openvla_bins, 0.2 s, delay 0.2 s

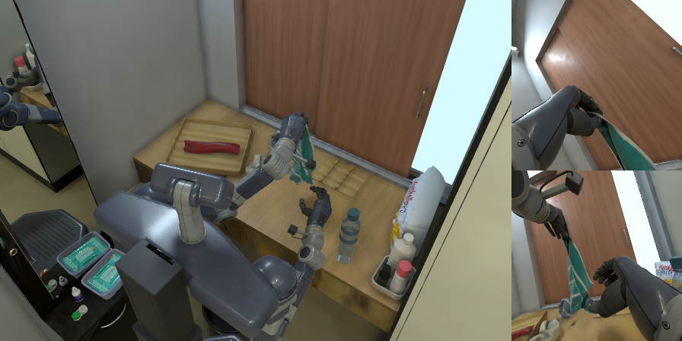R 181 87 1585, -29 -47 84, 67 -72 -17, 40, tips 15 19 124, 21 74 125, 4 74 125, -13 75 122, -28 77 109. L 167 -156 1567, 34 -19 92, -20 94 27, 0, tips 15 -47 121, 20 -58 126, 3 -56 124, -13 -51 122, -27 -53 109. Base. Camera 2235, -1 -70 -72

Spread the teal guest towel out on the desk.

128 128 128 128 128 128 108 128 128 128 128 128 128 128 128 128 128 128 128 128 128 128 128 128 128 128 128 128 0 128 128 128 128 128 128 128 128 128 128 128 128 128 128 128 128 128 128
